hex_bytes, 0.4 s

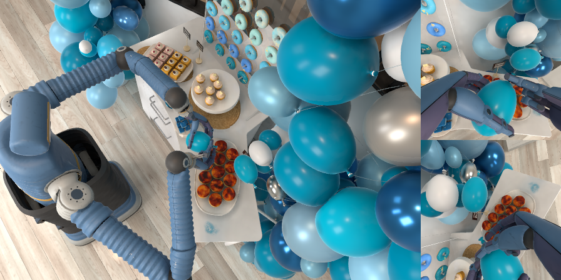R 119 1254 468, 46 34 82, 34 78 -52, 18, tips 16 17 145, 15 64 142, 6 36 80, -9 31 70. L 63 1285 497, 6 67 -74, -80 -41 -44, 88, tips 15 9 145, 23 -95 142, 5 -94 142, -11 -93 138. Camera 1597, 8 93 37, 100 -9 0

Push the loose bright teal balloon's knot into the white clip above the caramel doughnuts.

7FC80182E7FC80B802DED8008008008008008008008008008008008008018058077EC7F280F539800800800800800800800800800800800800
